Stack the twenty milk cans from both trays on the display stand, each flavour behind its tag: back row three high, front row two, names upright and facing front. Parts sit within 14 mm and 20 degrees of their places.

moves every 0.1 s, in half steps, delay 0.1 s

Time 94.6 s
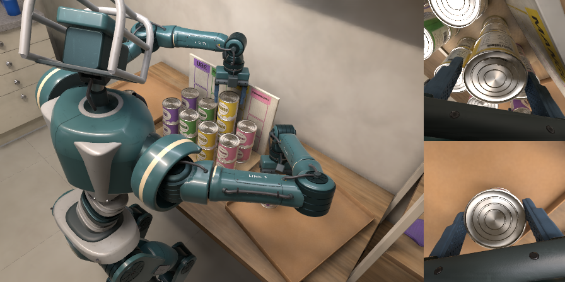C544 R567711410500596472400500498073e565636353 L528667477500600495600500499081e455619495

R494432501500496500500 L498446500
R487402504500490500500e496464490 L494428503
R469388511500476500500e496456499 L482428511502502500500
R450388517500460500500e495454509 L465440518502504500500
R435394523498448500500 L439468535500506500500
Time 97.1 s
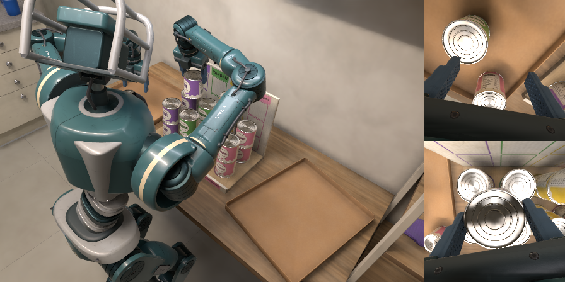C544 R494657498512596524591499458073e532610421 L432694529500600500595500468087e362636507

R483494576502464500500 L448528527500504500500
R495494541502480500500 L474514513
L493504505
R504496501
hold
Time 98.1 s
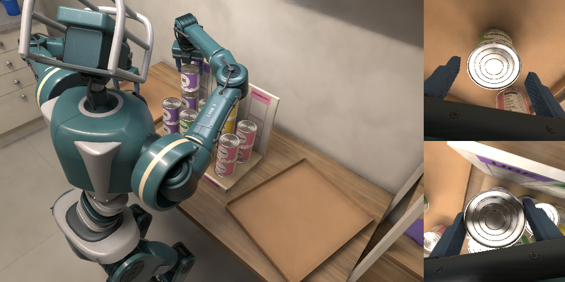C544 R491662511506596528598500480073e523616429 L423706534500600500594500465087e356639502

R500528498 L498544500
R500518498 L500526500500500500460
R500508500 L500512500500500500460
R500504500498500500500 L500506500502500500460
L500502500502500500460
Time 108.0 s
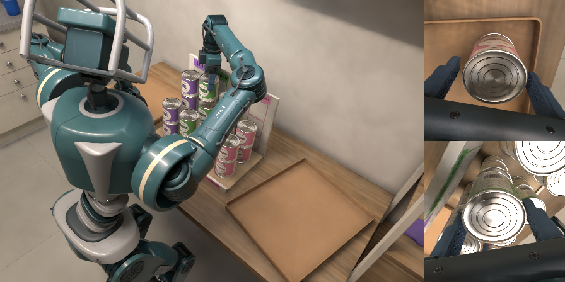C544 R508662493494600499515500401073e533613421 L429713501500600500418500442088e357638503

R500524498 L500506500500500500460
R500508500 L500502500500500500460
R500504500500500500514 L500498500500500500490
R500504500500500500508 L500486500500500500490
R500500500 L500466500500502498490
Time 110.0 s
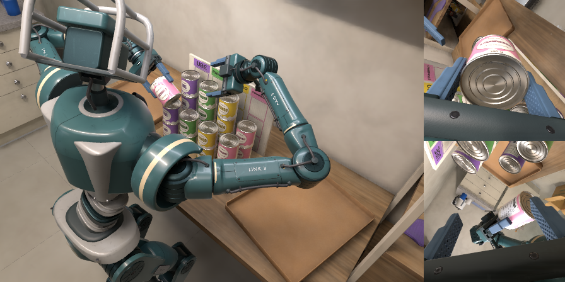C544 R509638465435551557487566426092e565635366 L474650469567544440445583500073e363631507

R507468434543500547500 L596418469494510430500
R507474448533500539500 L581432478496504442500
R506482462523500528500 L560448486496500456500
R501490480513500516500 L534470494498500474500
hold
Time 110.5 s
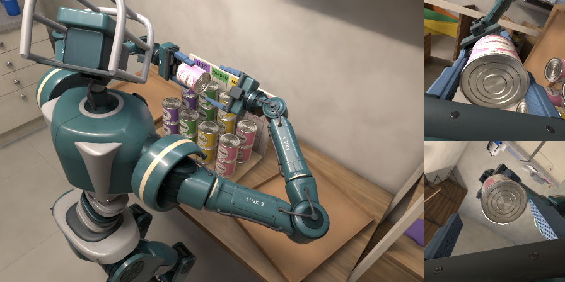C544 R511630450426504567459577450092e561651342 L496631462574504433496600500073e382637516

hold
L500498500
hold
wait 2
R502500500
L500498500500500498500
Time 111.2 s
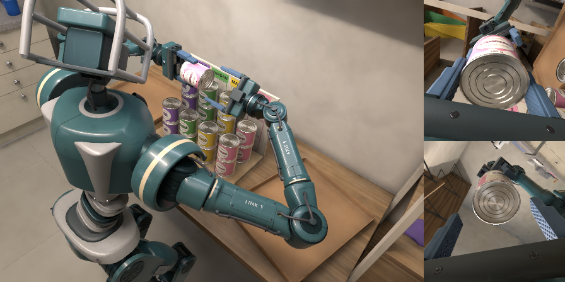C544 R511630449426500567457576452092e561652341 L497630462574500433500600500073e384639516

R500500500
hold
hold
R481500509
R465500520
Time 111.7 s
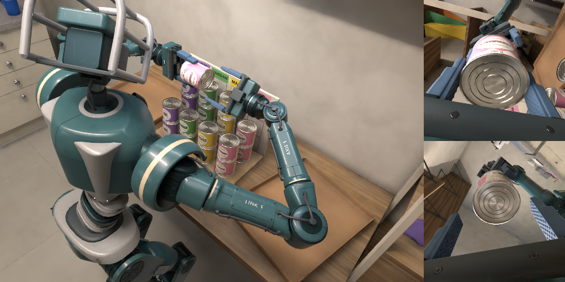C544 R511630449426500567457576452092e561652341 L498630462574500433500600500073e384639516

R458500529
R465500530502500500500
R473500523
R484500515500500500460
R491500506500500500460
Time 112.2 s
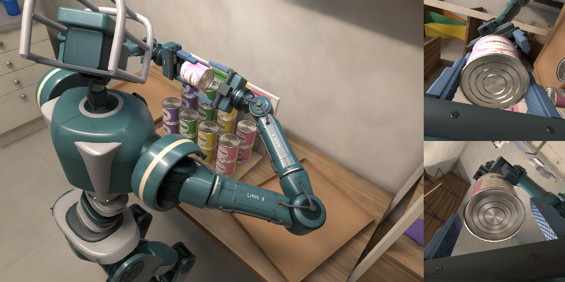C544 R502630456425500567457577452091e563653350 L498630462574500433500600500073e384639516

R498498502500500500460
R500498500500500500460
R500500500500500500490
R500500500500502500490
R500500500500500500490 L500500498500500500514
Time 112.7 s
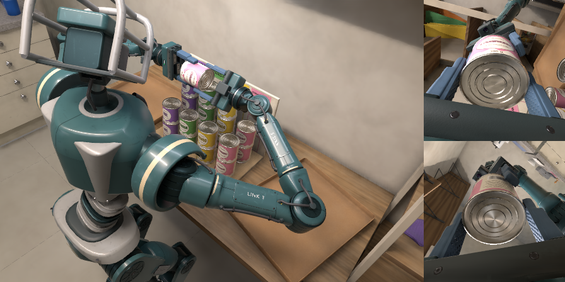C544 R502630457425500567457577452074e563653351 L497630462574500433500600500073e384639516

R500500500500500500500
hold
L500500500
R502496498 L498500502
R509496492500500500500 L488500510
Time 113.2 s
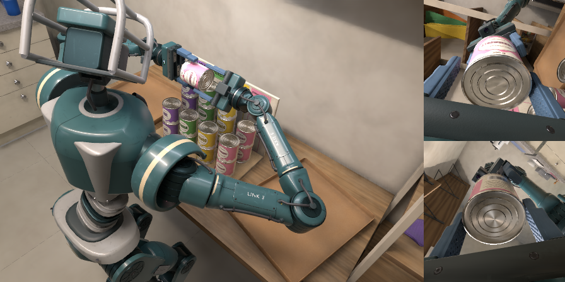C544 R502630457425501567458577452073e563653351 L498630462574500433500600500087e384639516

R518498489497500496500 L473502523
R531504491489500486500e500496490 L451504545503500504500e440492480
R540510497481500475500e505454493 L434510564510500510500
R546514506473500460500 L428526575527500526500
R553516511465498449500 L426544580542502543500
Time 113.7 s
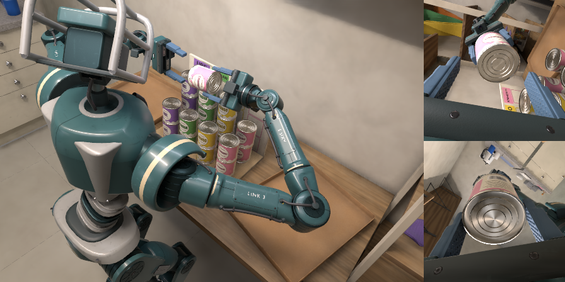C544 R509632455427518565469576443073e564648349 L486631472574507434495600505087e373637512

R559520514460498446500 L427554586550500556500
R563520513460498444500 L426556590553500560523
R563518511458496444500 L424554590553500558500
R563514510458496446500e491430577 L422552591553500558500
R563514510458494446500e483428578 L421550593553500558500
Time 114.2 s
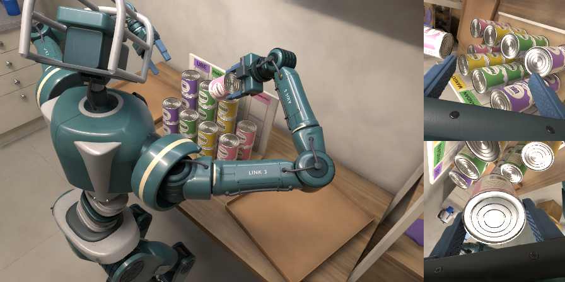C544 R524638458449573545507555417073e565630364 L466645494556566450451575545101e365630508

R564512509458494446500 L419546595553500558500
R564510507456494447500 L419542595553500558500
R560506508459492450500 L420538591552500556500
R550504506465492459500e465450559 L434530576545500547500
R535502504475494470500e470454538 L451522557532500535500
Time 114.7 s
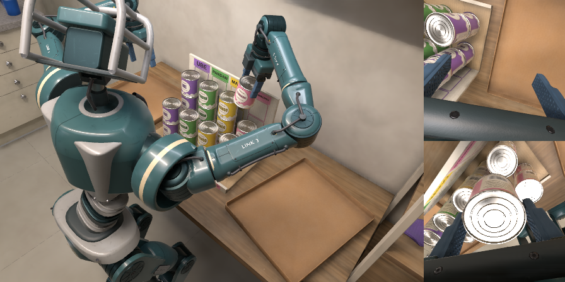C544 R541641461490599509529512405073e559614384 L445656518512599489427517566110e369626509

R518500501487498484500e481470520 L473510531518500519500
L490502510508500509500
hold
R500498500
R500502500
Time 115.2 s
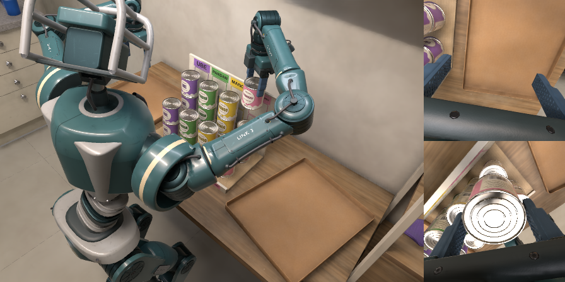C544 R544642461500600500531500405073e554608389 L440658524500600500425500567110e370625510

R500524500498498500500
R500550500498496502500
R500580500498496502500
R500592500
R500584500 L500500500
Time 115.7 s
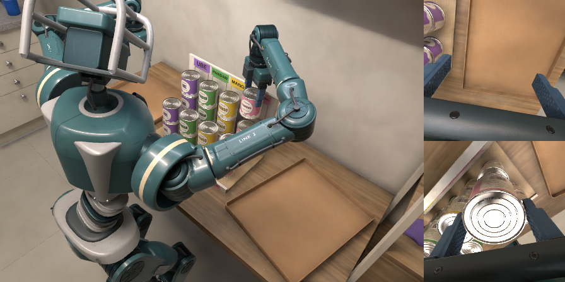C544 R544655461499600499533500406073e557613388 L440658524500600500425500567110e370625510

R498564500
R498540498
R500524498
hold
R500504500500498500514
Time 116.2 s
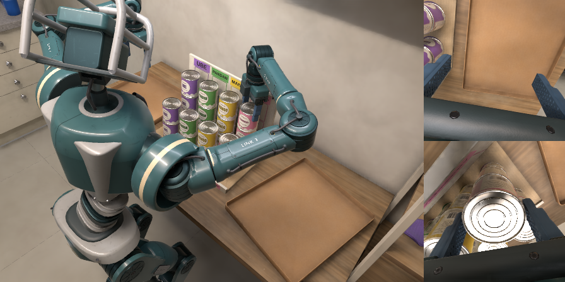C544 R544667461499600499533500406073e559620387 L440658524500600500425500567110e370625510

R500504500500498502507
hold
hold
R498498500
R500484500
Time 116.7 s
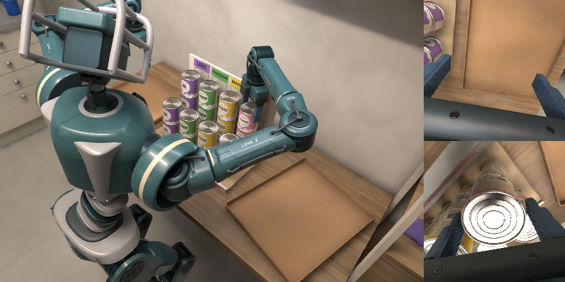C544 R544668461498600499534500406080e560620387 L440658524500600500425500567110e370625510

R500464500
R501434496
R504416489e489458494
R513424467 L500500500
R524450441500502498500
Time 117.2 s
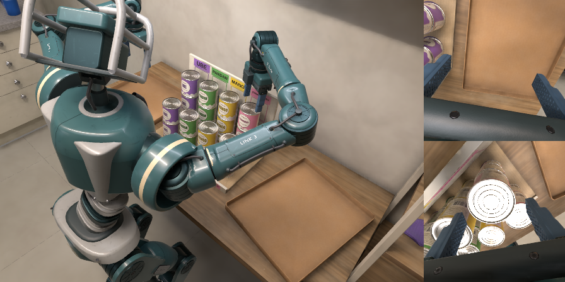C544 R545653460498600500534500406080e558615387 L440658524500600500425500567110e370625510

R538486414
R547510395500500500529
R549524384
R549528384
R547528386e499534387
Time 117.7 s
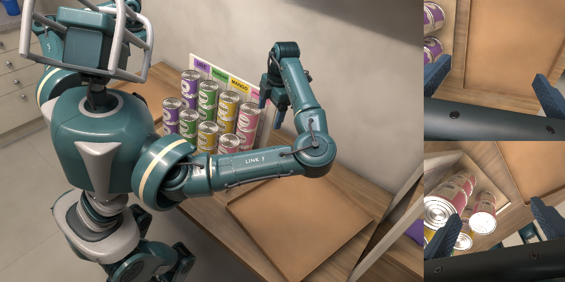C544 R556653434499600500533500406097e562617364 L440658524500600500425500567110e370625510

R546526391500500500500e490532392
R539522408e485526411
R529518432e487526439
R514508463e493516469
R506502487e496502489
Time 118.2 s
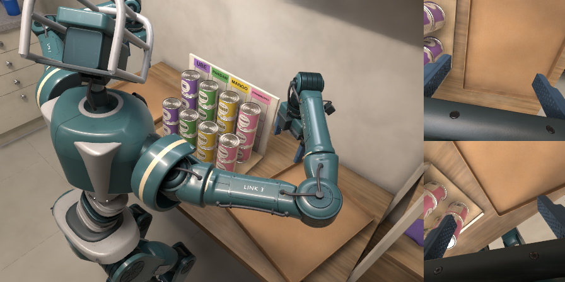C544 R567658411499600501533501406109e560625339 L440658524500600500425500567110e370625510

Re500498500 Le500494498
R500500502
hold
hold
hold
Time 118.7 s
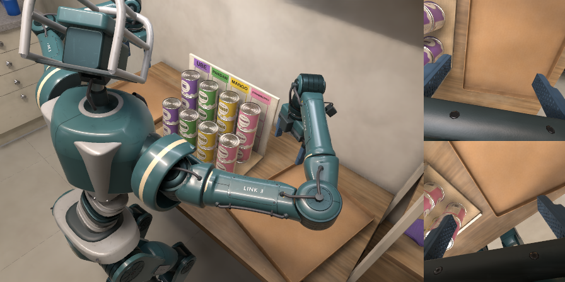C544 R567658410500600500533500406109e560626338 L440658524500600500425500567110e370624509

hold
hold
hold
hold
hold
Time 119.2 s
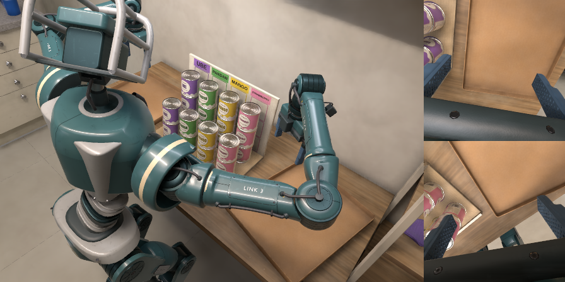C544 R567658410500600500533500406109e560626338 L440658524500600500425500567110e370624509

done
